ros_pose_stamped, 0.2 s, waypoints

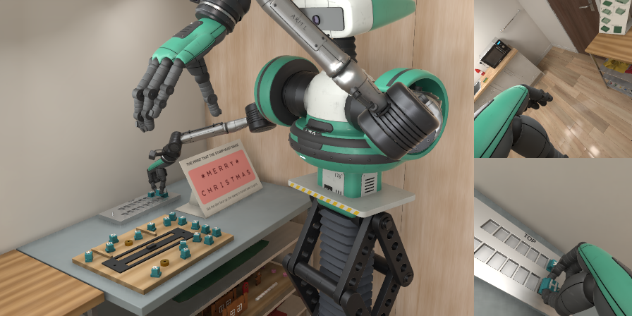R 177 -787 57, -1 4 -100, 33 -94 -4, 5, tips 15 32 124, 16 60 125, 7 45 63, -10 43 56, -22 41 51. L 562 248 575, 0 0 -100, -100 0 0, 96, tips 15 12 123, 21 -106 124, 4 -106 125, -13 -107 122, -28 -104 102. Base. Camera 875 902 728, -51 -81 -29, -84 54 -3
right_pose: {position: {x: 0.1772, y: -0.7874, z: 0.0573}, orientation: {x: -0.986, y: -0.168, z: 0.002, w: 0.020}}
right_gripper: {position: 0.0051}
right_thumb: {thumb_x: 0.0152, thumb_y: 0.0324, thumb_z: 0.1239}
right_index: {index_x: 0.0165, index_y: 0.0599, index_z: 0.1249}
right_middle: {middle_x: 0.0067, middle_y: 0.0451, middle_z: 0.0625}
right_ring: {ring_x: -0.0103, ring_y: 0.0428, ring_z: 0.0558}
right_little: {little_x: -0.0218, little_y: 0.0414, little_z: 0.0509}
left_pose: {position: {x: 0.5618, y: 0.2478, z: 0.5746}, orientation: {x: 0.707, y: -0.707, z: 0.000, w: 0.002}}
left_gripper: {position: 0.0960}
left_thumb: {thumb_x: 0.0151, thumb_y: 0.0120, thumb_z: 0.1231}
left_index: {index_x: 0.0211, index_y: -0.1057, index_z: 0.1242}
left_middle: {middle_x: 0.0040, middle_y: -0.1062, middle_z: 0.1253}
left_ring: {ring_x: -0.0125, ring_y: -0.1069, ring_z: 0.1215}
left_little: {little_x: -0.0281, little_y: -0.1044, little_z: 0.1022}
base: {forward: 0.0000, left: 0.0000, turn_left: 0.000}

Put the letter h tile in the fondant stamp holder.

right_pose: {position: {x: 0.1779, y: -0.7876, z: 0.0541}, orientation: {x: -0.986, y: -0.168, z: 0.002, w: 0.019}}
right_gripper: {position: 0.0000}
right_thumb: {thumb_x: 0.0168, thumb_y: 0.0477, thumb_z: 0.1191}
right_index: {index_x: 0.0185, index_y: 0.0451, index_z: 0.1191}
right_middle: {middle_x: 0.0067, middle_y: 0.0452, middle_z: 0.0624}
right_ring: {ring_x: -0.0106, ring_y: 0.0423, ring_z: 0.0562}
right_little: {little_x: -0.0214, little_y: 0.0414, little_z: 0.0509}
left_pose: {position: {x: 0.5618, y: 0.2481, z: 0.5746}, orientation: {x: 0.707, y: -0.707, z: 0.000, w: 0.002}}
